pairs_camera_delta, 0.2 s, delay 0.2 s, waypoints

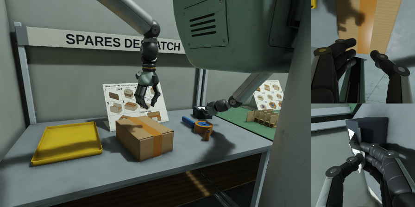R 376 49 1234, -11 16 98, 0 99 -16, 0, tips 0 -8 145, 23 3 147, 0 8 147, -23 1 146. L -34 1 766, -3 96 26, 82 -12 56, 28, tips 0 24 145, 23 -22 147, 0 -22 147, -23 -22 147. Base. Camera 1247, 3 -97 -25

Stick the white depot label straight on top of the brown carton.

R: position x=+3 y=-41 z=-16 rotation rx=+0.0 ry=+0.0 rz=-0.1 thumb thumb_x=+0 thumb_y=+3 thumb_z=-2 index index_x=+0 index_y=-1 index_z=-1 middle middle_x=+0 middle_y=-4 middle_z=-1 ring ring_x=+0 ring_y=+1 ring_z=+0 | L: position x=+0 y=+0 z=+0 rotation rx=+0.2 ry=+0.0 rz=+0.1 grip=+1 thumb thumb_x=+0 thumb_y=+0 thumb_z=+0 index index_x=+0 index_y=-1 index_z=+0 middle middle_x=+0 middle_y=-1 middle_z=+0 ring ring_x=+0 ring_y=-1 ring_z=+0 | base forward=+0 left=+0 turn_left=+0.0
